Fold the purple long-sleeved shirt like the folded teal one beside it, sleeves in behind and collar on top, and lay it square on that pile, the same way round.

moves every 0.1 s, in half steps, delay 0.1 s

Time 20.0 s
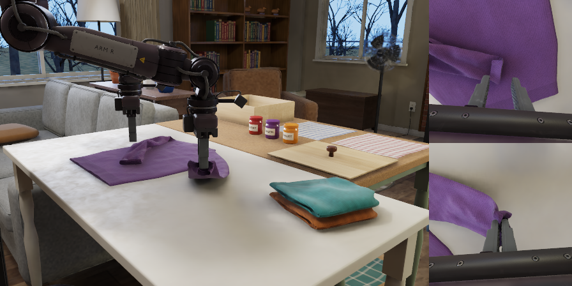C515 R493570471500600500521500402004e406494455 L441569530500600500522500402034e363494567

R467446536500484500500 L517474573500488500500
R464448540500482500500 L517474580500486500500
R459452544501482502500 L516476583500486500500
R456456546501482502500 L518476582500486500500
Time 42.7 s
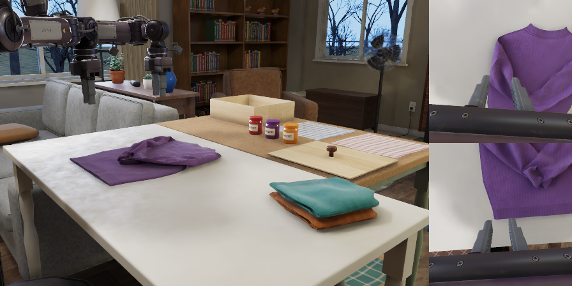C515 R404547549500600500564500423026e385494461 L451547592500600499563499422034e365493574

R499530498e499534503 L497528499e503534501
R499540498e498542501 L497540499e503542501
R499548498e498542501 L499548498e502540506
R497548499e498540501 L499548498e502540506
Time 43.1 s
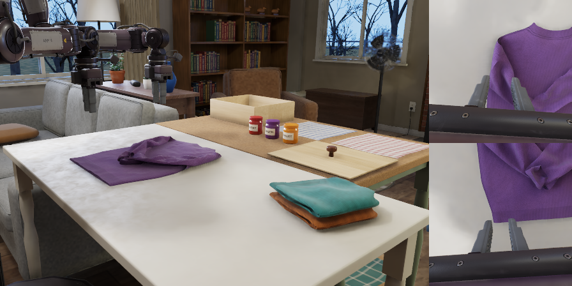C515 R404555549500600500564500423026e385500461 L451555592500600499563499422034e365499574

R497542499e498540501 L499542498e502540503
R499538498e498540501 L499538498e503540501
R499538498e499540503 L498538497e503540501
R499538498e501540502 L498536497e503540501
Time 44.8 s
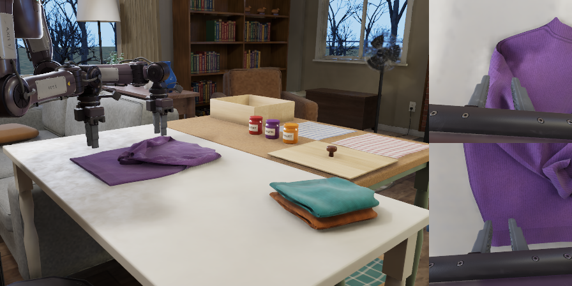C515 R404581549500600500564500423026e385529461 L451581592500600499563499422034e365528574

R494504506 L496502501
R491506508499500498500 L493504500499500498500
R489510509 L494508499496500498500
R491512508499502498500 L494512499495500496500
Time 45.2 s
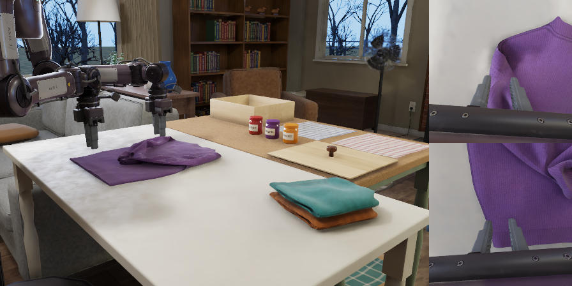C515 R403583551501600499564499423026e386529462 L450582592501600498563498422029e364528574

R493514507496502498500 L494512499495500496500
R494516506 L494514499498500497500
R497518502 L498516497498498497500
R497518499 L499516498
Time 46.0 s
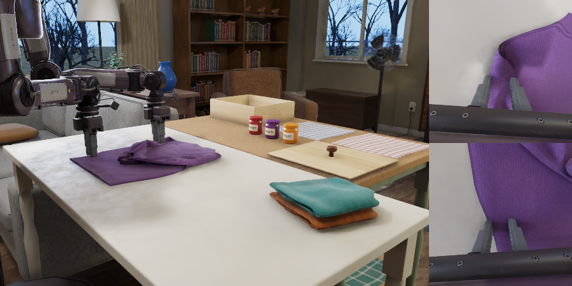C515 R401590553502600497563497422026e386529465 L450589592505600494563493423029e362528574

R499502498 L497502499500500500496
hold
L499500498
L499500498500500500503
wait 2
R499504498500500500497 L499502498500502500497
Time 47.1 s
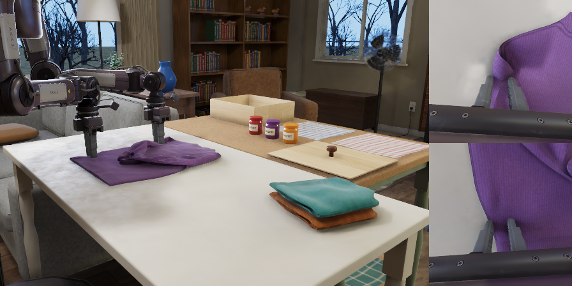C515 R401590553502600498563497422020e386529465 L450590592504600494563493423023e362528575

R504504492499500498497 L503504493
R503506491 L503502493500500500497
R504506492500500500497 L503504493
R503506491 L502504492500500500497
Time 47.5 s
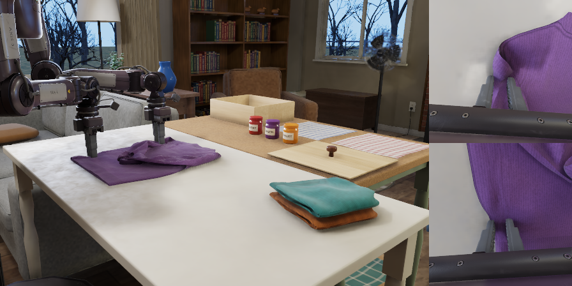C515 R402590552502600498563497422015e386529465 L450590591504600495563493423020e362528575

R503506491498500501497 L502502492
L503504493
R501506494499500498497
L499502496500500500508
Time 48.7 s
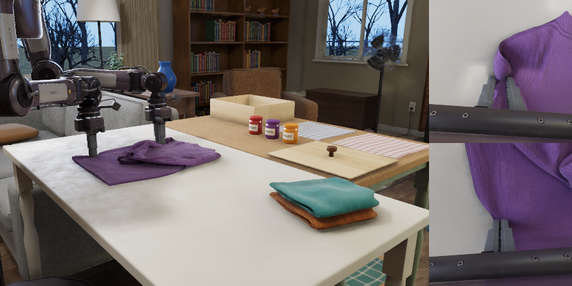C515 R403590551502600498563497423001e386529464 L451590590505600495563493423017e363528575

hold
R499506496500500500500 L499502498500500500497
hold
L497504499500500500497
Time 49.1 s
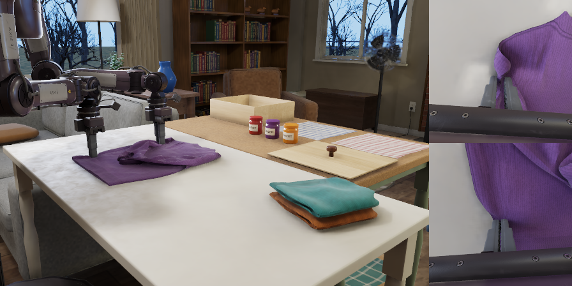C515 R403590551502600498563497422002e386529464 L451590590505600495563493423011e363528575

hold
hold
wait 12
R499498496500500500505 L498496497502500503497
R501490494501500502500 L499490496505500504500
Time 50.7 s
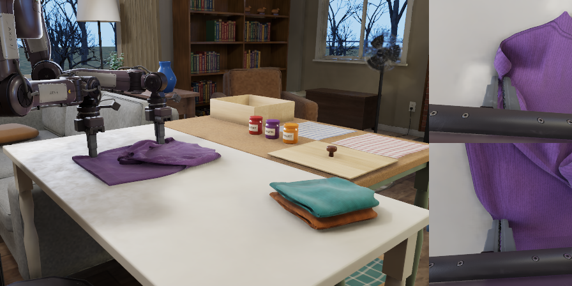C515 R403590551502600498563497423002e386529464 L451590590505600494563493423007e363528575

R503480493 L502482496505500504500
R503474491502500503500 L501476494505500504500
R505476489505500504500 L503476491506500506500
R505478489506500506500 L505476489509498506500
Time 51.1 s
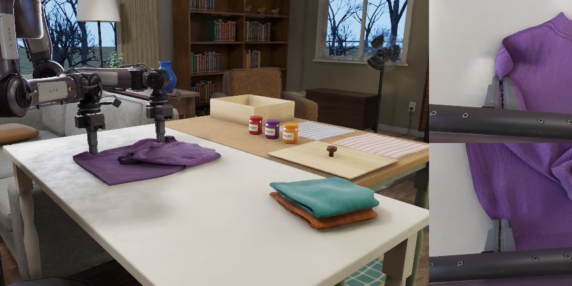C515 R404587550500600499563499422002e385529462 L452587590501600498563497422005e364528575

R508476487509500506500 L508474490510500508500
R510476486510500508500 L509476489510500508500
R511482483510500508500 L510478486510500508500
R511486483510500508500 L511480483511500509500
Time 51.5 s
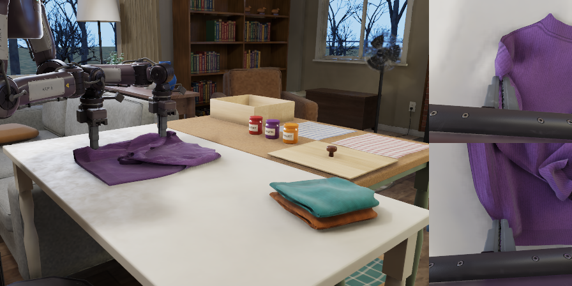C515 R406581547494600506563508423002e376528459 L454581587495600505563507423005e368527577

R513488480510500508500 L512482482511500509500
R516490480511500509500 L512486482511500509500
R514492481511502509500 L513488480514500510500
R513494480513500508500 L515490478514500510500
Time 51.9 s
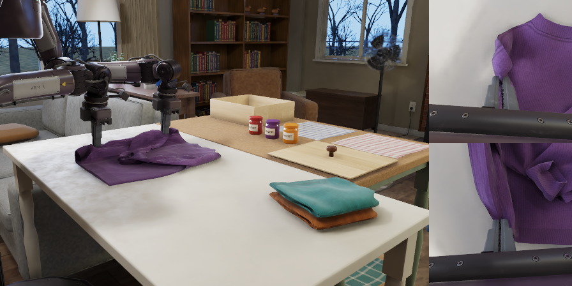C515 R409579543488598513562518424002e367527460 L456578584489599513562517424005e373525578

R514496481512500507500 L514494481511500509500
R511500483510500508500 L512498482511500509500
R507500488506500506500 L512500482510500508500
L509502485510502508500
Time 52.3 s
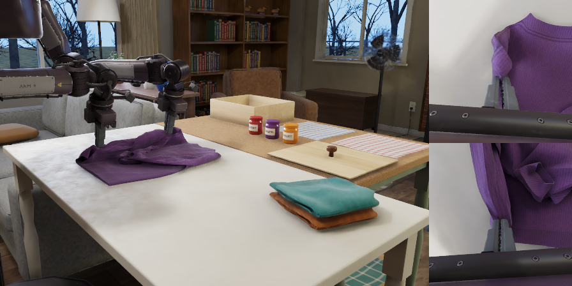C515 R412578539482596522560528426002e355523467 L460577580481596522561529426005e381522579

R499500496
R499500498 L501500497
hold
hold
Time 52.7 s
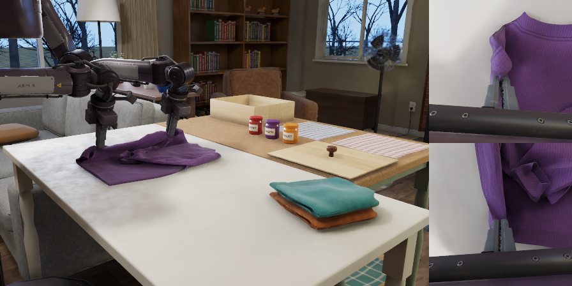C515 R413578539481596523560530426002e354523468 L461577578478594527559535427005e385520579

hold
hold
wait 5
R499502498 L499500498503500501500
R499506496 L501504497504500502500
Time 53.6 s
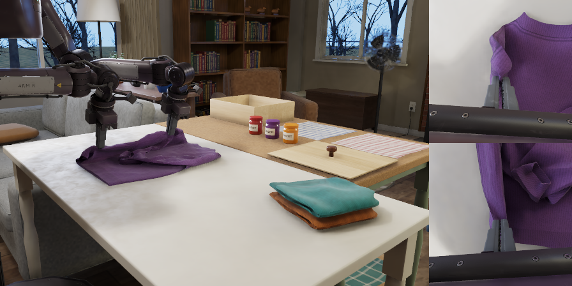C515 R413578539481596523560530426002e354523468 L461577578478594526559534427005e385520579

R501510494499500498500 L501506497505500504500
R502512496498500497500 L499508496505500504500
R502512496498500497500 L499510496505500504500
R501514494496500498500 L501510494504500502500
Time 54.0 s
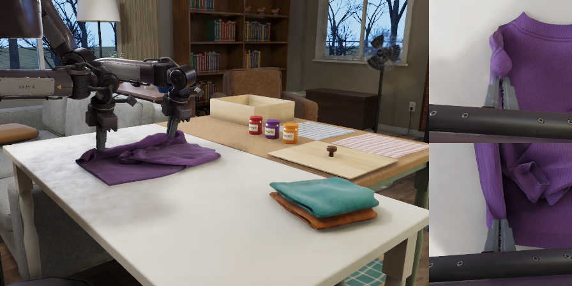C515 R413580538482596522560528425002e354523467 L462579577476592529558538428005e388519579

R499516496496500498500 L501512497504500502500
R501516497498500497500 L497512499504500502500
R501514497498500497500 L497512499504500502500
R499512498 L499512498504500502500
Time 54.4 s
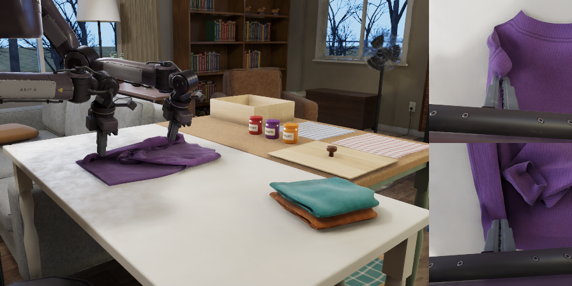C515 R414584537484597519561525425002e356524465 L462582577474591532557542430005e390517579

R499510498499500498500 L499512498
R499508498499500498500 L498508501501500502500
R499504498 L498504501
hold
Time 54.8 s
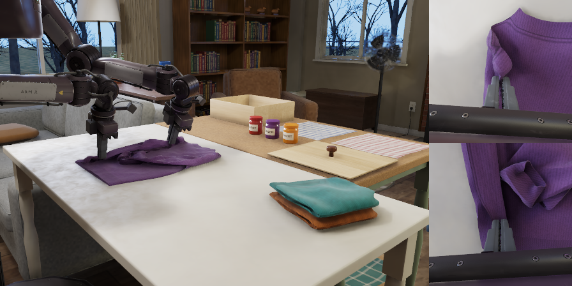C515 R414587537485597518561523424002e358524464 L462585577472590534557544430005e392516578

hold
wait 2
R498500501
L496498501
hold
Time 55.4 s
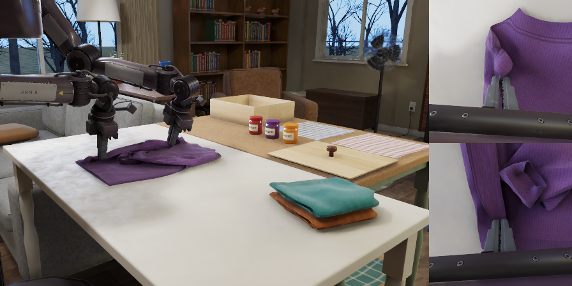C515 R414587537485597518561523424002e358524464 L462585577472590534557544430005e392516578

R497498499
hold
R497500499
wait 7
R499498498
R502494496 L501494497
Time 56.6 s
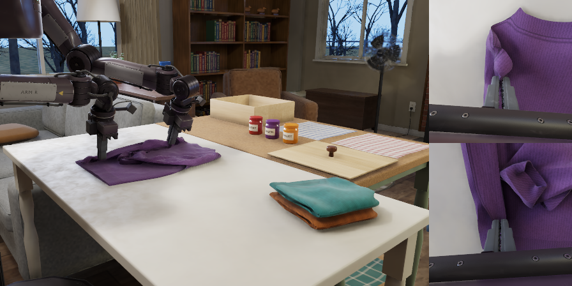C515 R414587537485597518561523424002e358524464 L462585577472590534557544430005e392516578

R504492492 L504492492
R505492489497500499500 L508490490
R507492488 L507492488
R510496486 L505496489
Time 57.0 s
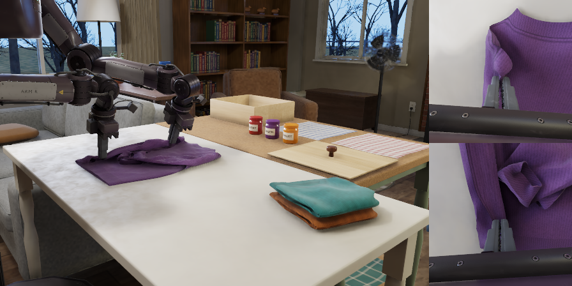C515 R415586536486597517561523424002e358524463 L463584576472590534557544430005e393515578

R508502487 L506500491503500501500
R507506488 L506502491
R507506488 L504504492
L499502496501500502500
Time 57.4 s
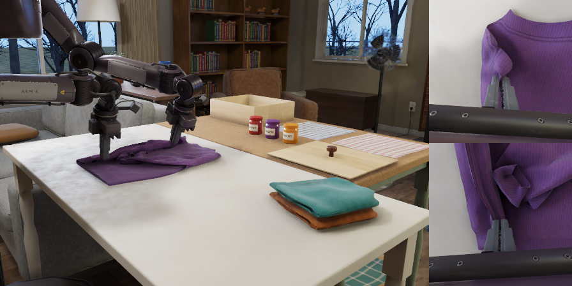C515 R417586533486597517561522424002e357524464 L465584574472589535557545431005e396514576

hold
hold
hold
hold
hold
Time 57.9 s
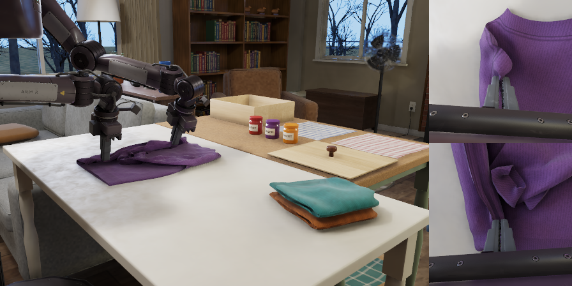C515 R418586532486598517561522424002e357524464 L465584573471589535556546431005e397513576

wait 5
R499500498500500500524 L498500501500500500522
hold
hold
hold
hold
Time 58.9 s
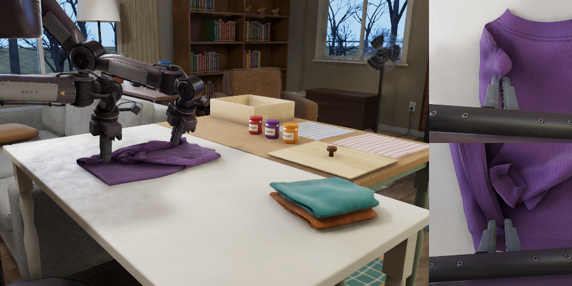C515 R418586532486598517561522424026e357524464 L465584573471589535556546431013e397513576

R498498501
hold
hold
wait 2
Le512492499
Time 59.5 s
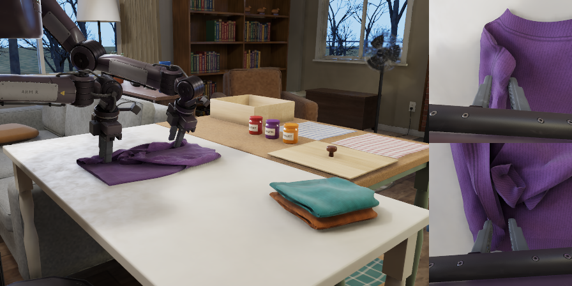C515 R418586532486597517561522424026e357524464 L465584573471589535556546431027e397513576

hold
L499498498e514486500
R501498494 L501496494499500498500e518484498
R510498486501498497500 L508496487498502497500
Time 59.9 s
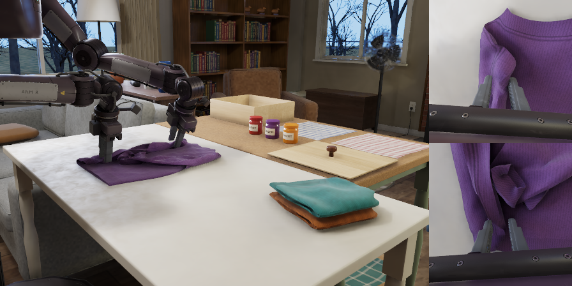C515 R418586532486598517561522424026e357524464 L465584573471589535556546431027e398511575

R516494480497498495500 L513494480495502496500
R517490475494500494500 L518488476494500494500
R515484478494500494500 L515484478491500494500
R508478487494500494500 L507478486490500492500
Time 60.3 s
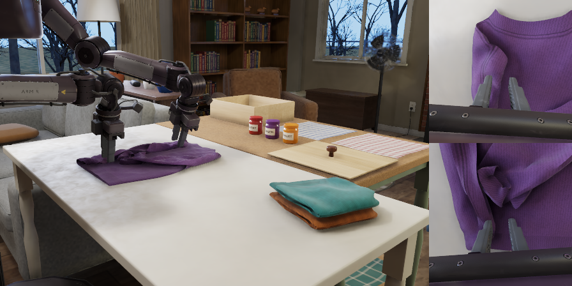C515 R421585528489598514562518424026e358525462 L469583569475591532557541429027e401509574

R504476492494500494500 L503474493488500489500
R506474491494500494500 L504472495484500487500
R508478487494500494500 L507480488484500487500
R512486485495500496500 L511490483486500490500
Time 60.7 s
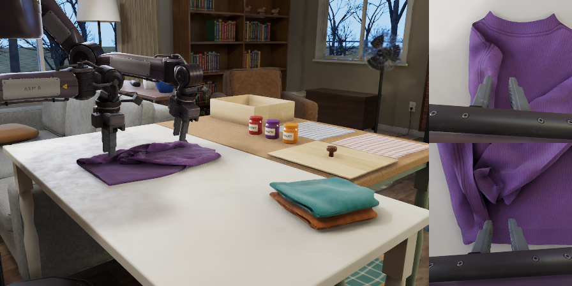C515 R423579525493599510563512423026e363525456 L471577567483596522560528425027e396513574

R514494481495500496500 L515496478487500492500
R520496475495500496500 L522498471489500491500
R522496471495500496500 L526500466489500491500
R522496471496500498500 L528498462489500491500
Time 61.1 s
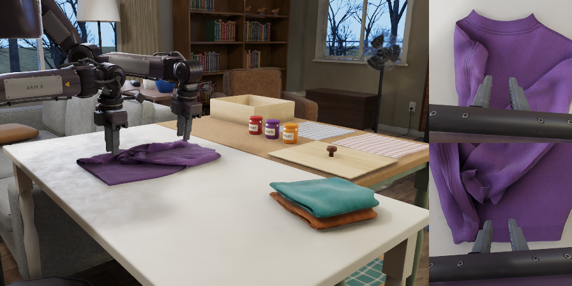C515 R427578521496600506563507423026e366526453 L475577561490599513562517423027e395514573

R522498471496500498500 L528498462490500492500
R520498472496500498500 L526498464491500494500
R516498477 L518498473494500494500
R506498491499500498500 L507500488
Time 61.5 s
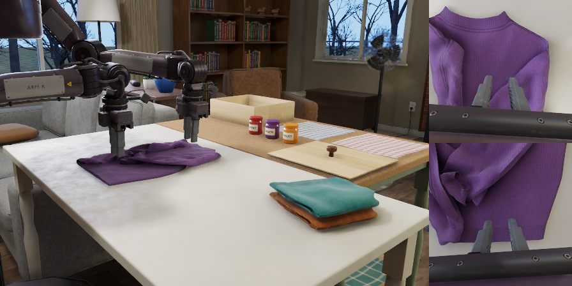C515 R433578514497600503563504423026e366526453 L482577553495600506563508422027e399511570

hold
hold
R498500501
hold
hold
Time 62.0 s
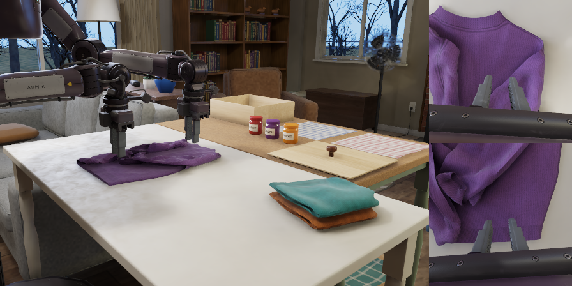C515 R433578514498600503563504423026e366526452 L482577552496600505563507422027e399511570

Le512488507
Le522480512
Le525476512
Le525474512
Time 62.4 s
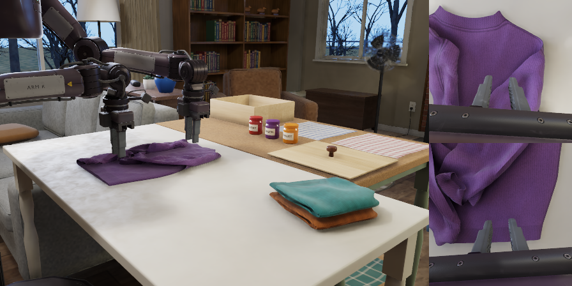C515 R433578514498600503563504423026e366526452 L482577552496600506563507422027e401509571

Le528470513
Le524474511
hold
hold
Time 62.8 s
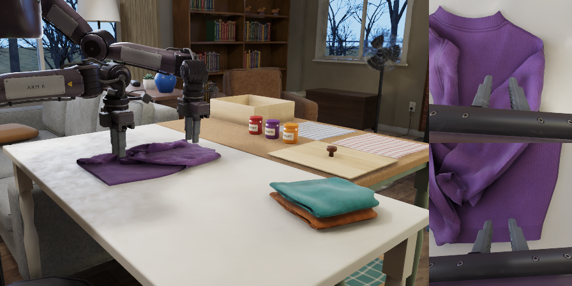C515 R433578514498600503563504423026e366526452 L482577552496600506563507422027e406504574

hold
B502495500
B507483500
B514469500
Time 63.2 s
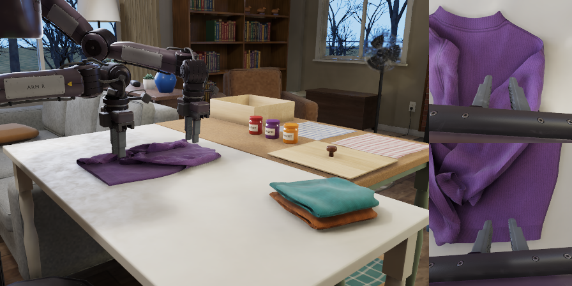C515 R433578514498600503563503423026e367526452 L482577552496600505563507422027e407503573

B517462500
B516464500
B511475500
hold
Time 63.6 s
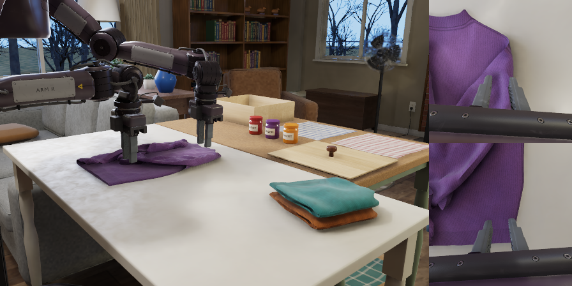C515 R446578499497600503563504423026e379526438 L495578537495600506562508422027e419503559

hold
hold
hold
hold
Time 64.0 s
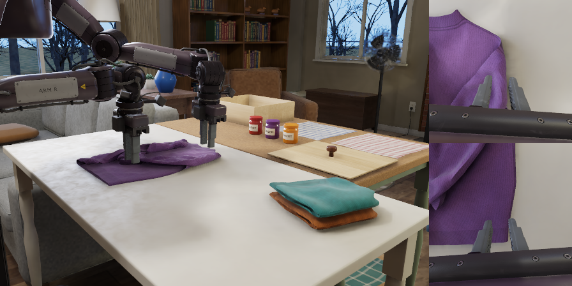C515 R445577501498600502564503423026e379526438 L493577540496600505563506423027e419504560

hold
hold
hold
hold
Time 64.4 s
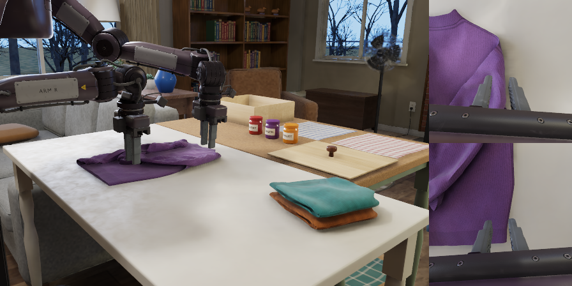C515 R446578499498600503563504423026e379526438 L495577538495600506563507422027e419503559

hold
R497502499 L496502501
R497508499 L494506502
R496512501 L491510504
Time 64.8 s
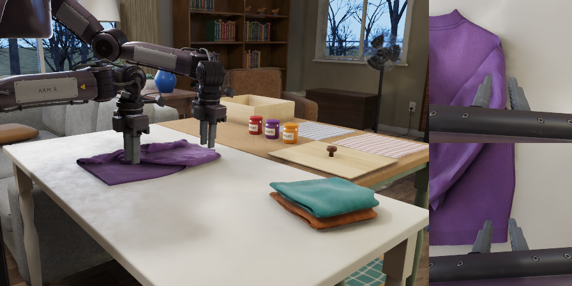C515 R446578500498600503564504423026e379525438 L494578538495600505563507422027e419504560

R496514501 L489512505
R496516501 L487514506
R494518499 L489516505
R496520501 L491518504
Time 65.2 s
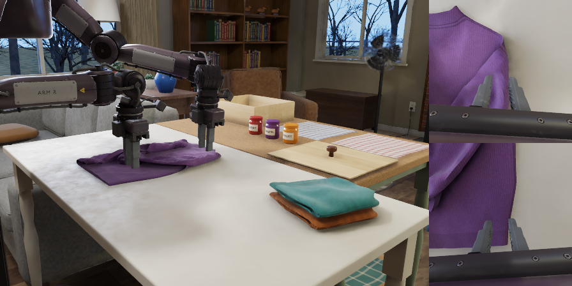C515 R445582499498600503563504423026e378525438 L492581539496600506563507422027e417506561

R496520501 L493520504
R497520499 L495520503
R498520501 L497518499
R498518501 L497518499
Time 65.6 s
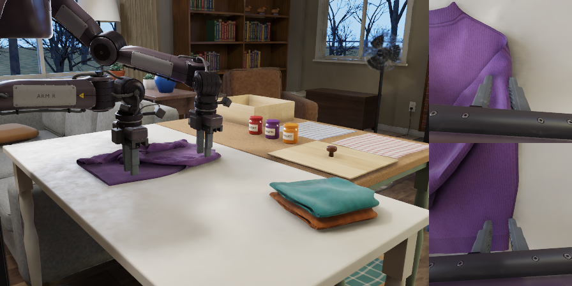C515 R445586499498600503563504423026e378525438 L492585540495600505563507422027e417506561

R498516501 L497516499
R498512501 L498512501
R497508499 L498508501
hold
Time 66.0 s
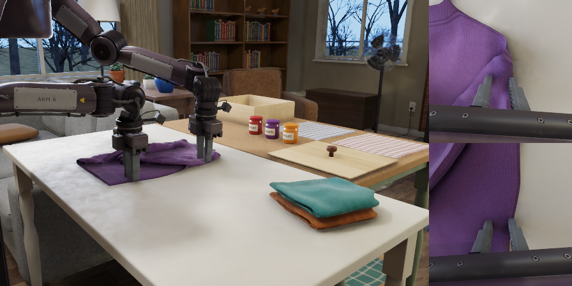C515 R445590500498600503563504423026e378525438 L492589540495600505563507422027e417505561

L497500499
hold
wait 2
R498502501500502500497 L497500499500500500497
R498504501 L497502499
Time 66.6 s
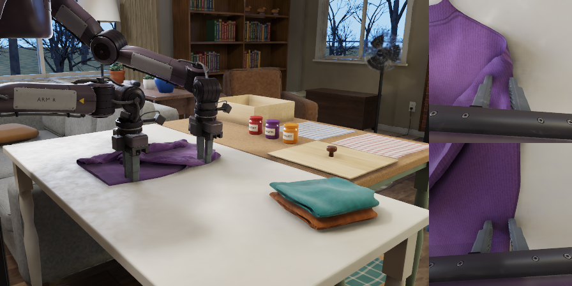C515 R445590500498600503563504423026e378525438 L492589540496600505563507422026e418505561

L497504502
R497504499500500500508 L497504502500500500496
R497504502500500500497 L493504504500498500497
R493504504 L492504506
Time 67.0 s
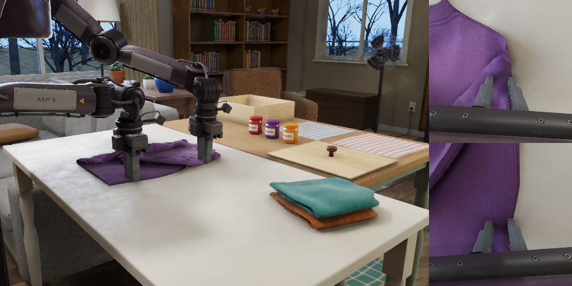C515 R445590500498600503563503422023e378525438 L492590539496600505562507422023e418505561

R493504504 L493504507500500500497
R493504504498500501508 L491504508
R493504504 L490504507500500500497
R493504504500500500497 L490506507
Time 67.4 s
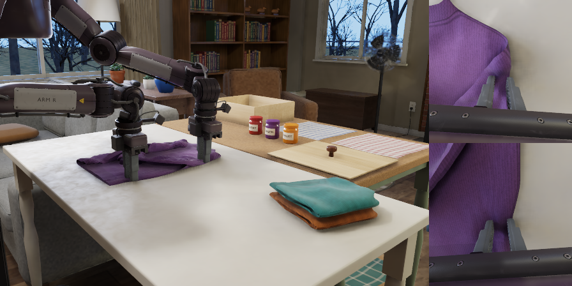C515 R444590500498600503563503422020e379525438 L491590540496600505563506422018e417506562

R493504504 L491504508501500502497
R495504503
L493506504501500502497
hold
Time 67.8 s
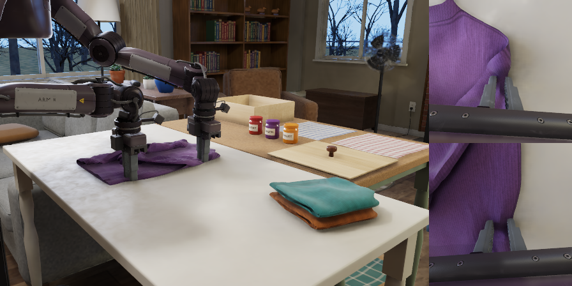C515 R444590501499600503563503422022e379526437 L491590541496600505563507422013e416506562

R496504501500500500497 L495506503500500500497
hold
R497504499498500501497 L495504503500500500497
hold
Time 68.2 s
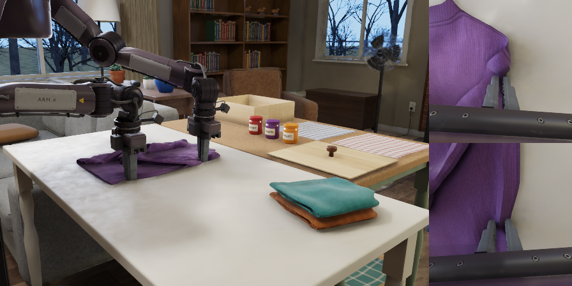C515 R443590501499600503563503422015e379525437 L491590541496600505563506422006e416506562

R497504499501500502497 L495506503
hold
R497504499500500500497
L495506503501500502508
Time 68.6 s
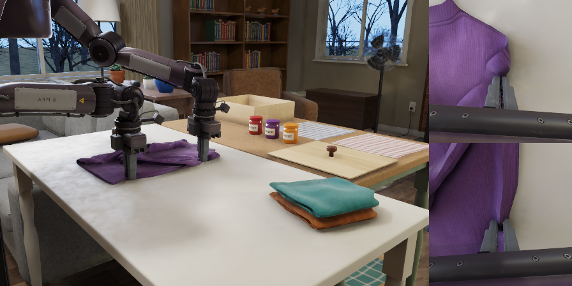C515 R443590501498600503563504422008e379526438 L491590541496600505563506422003e416506562

hold
hold
hold
R497500499497500499505 L493500504499498498505
